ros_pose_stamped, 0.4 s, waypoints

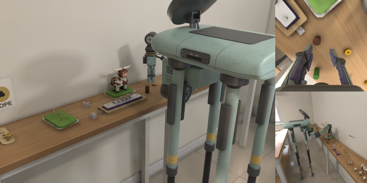R 588 -177 947, 0 1 -100, 80 -61 0, 46. Base. Camera -578 923 1554, 70 -60 -40, -65 -76 0
pose: {position: {x: 0.5875, y: -0.1770, z: 0.9473}, orientation: {x: -0.896, y: -0.444, z: -0.002, w: 0.003}}
gripper: {position: 0.0455}
base: {forward: 0.0000, left: 0.0000, turn_left: 0.000}

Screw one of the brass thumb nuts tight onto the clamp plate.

pose: {position: {x: 0.6413, y: -0.2615, z: 0.9389}, orientation: {x: -0.957, y: -0.290, z: 0.000, w: 0.000}}
